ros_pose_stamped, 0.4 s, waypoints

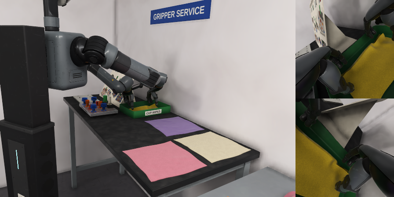R 711 -222 49, 18 -9 -98, 50 87 1, 57, tips 16 10 124, 27 83 125, 6 85 124, -13 40 66. L 559 -130 47, 17 -12 -98, -77 -64 -6, 56, tips 17 -11 124, 27 -83 125, 6 -83 125, -13 -40 67. Base. Camera -704 -851 452, 88 42 -24, 44 -90 4
right_pose: {position: {x: 0.7108, y: -0.2220, z: 0.0495}, orientation: {x: 0.257, y: 0.961, z: -0.021, w: 0.099}}
right_gripper: {position: 0.0575}
right_thumb: {thumb_x: 0.0165, thumb_y: 0.0099, thumb_z: 0.1238}
right_index: {index_x: 0.0269, index_y: 0.0832, index_z: 0.1250}
right_middle: {middle_x: 0.0056, middle_y: 0.0847, middle_z: 0.1245}
right_ring: {ring_x: -0.0131, ring_y: 0.0404, ring_z: 0.0664}
left_pose: {position: {x: 0.5589, y: -0.1301, z: 0.0471}, orientation: {x: 0.899, y: -0.425, z: 0.103, w: 0.017}}
left_gripper: {position: 0.0559}
left_thumb: {thumb_x: 0.0165, thumb_y: -0.0107, thumb_z: 0.1236}
left_index: {index_x: 0.0269, index_y: -0.0831, index_z: 0.1245}
left_middle: {middle_x: 0.0056, middle_y: -0.0831, middle_z: 0.1246}
left_ring: {ring_x: -0.0131, ring_y: -0.0399, ring_z: 0.0668}
base: {forward: 0.0000, left: 0.0000, turn_left: 0.000}

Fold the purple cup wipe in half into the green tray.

right_pose: {position: {x: 0.6992, y: -0.2425, z: 0.1106}, orientation: {x: 0.295, y: 0.951, z: -0.019, w: 0.093}}
right_gripper: {position: 0.0574}
right_thumb: {thumb_x: 0.0167, thumb_y: 0.0100, thumb_z: 0.1235}
right_index: {index_x: 0.0268, index_y: 0.0828, index_z: 0.1251}
right_middle: {middle_x: 0.0056, middle_y: 0.0840, middle_z: 0.1246}
right_ring: {ring_x: -0.0133, ring_y: 0.0408, ring_z: 0.0665}
left_pose: {position: {x: 0.5564, y: -0.1381, z: 0.1077}, orientation: {x: 0.884, y: -0.457, z: 0.100, w: 0.015}}
left_gripper: {position: 0.0564}
left_thumb: {thumb_x: 0.0167, thumb_y: -0.0103, thumb_z: 0.1231}
left_index: {index_x: 0.0265, index_y: -0.0823, index_z: 0.1249}
left_middle: {middle_x: 0.0056, middle_y: -0.0833, middle_z: 0.1247}
left_ring: {ring_x: -0.0131, ring_y: -0.0399, ring_z: 0.0669}
base: {forward: 0.0000, left: 0.0000, turn_left: -0.001}
